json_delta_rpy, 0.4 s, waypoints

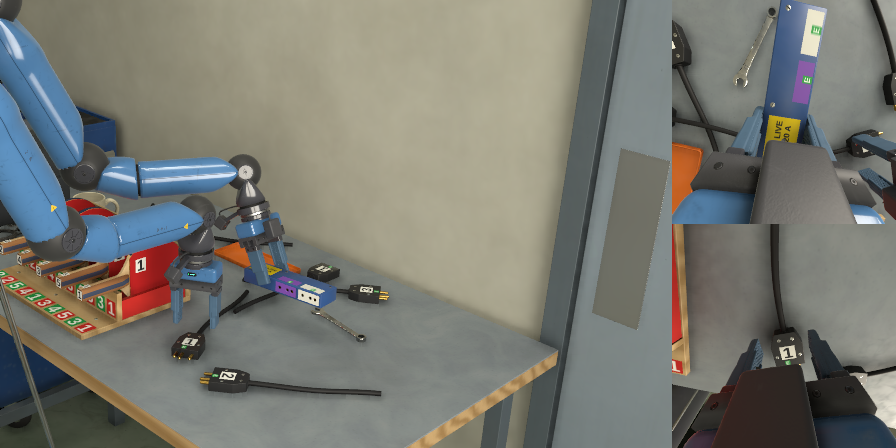R 448 78 55, 0 0 -100, 92 -39 0, 66. L 614 163 106, 27 -31 -91, -72 -69 2, 56. Base. Camera 318 -1660 959, 21 91 -37, 98 -20 6

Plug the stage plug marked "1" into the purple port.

{"right": {"position": {"x": 0.1, "y": -1.1, "z": -40.5}}, "left": {"position": {"x": 0.0, "y": 0.1, "z": 0.9}, "rotation": {"roll": -0.2, "pitch": -0.3, "yaw": -0.1}, "grip": 0.49}, "base": {"forward": 0.0, "left": -0.1, "turn_left": 0.0}}
